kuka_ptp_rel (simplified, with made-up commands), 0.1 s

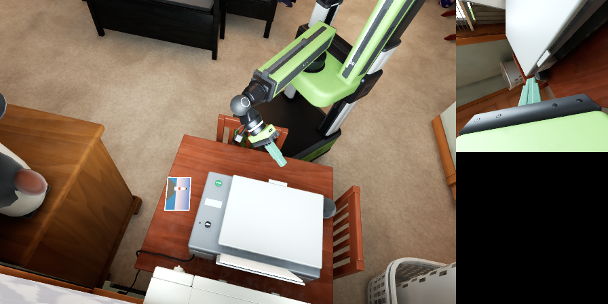R joints -16 5 60 -89 1, 498 361 221, -22 84 -50, 13 -48 -87, 0. Torso joints 379. Camera 983 625 1053, -34 -41 -85, -84 54 8

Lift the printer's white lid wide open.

PTP_REL {A1 -0.05, A2 0.5, A3 -0.01, A4 0.03, A5 0.02}
SET_torso({t1 -10.0})
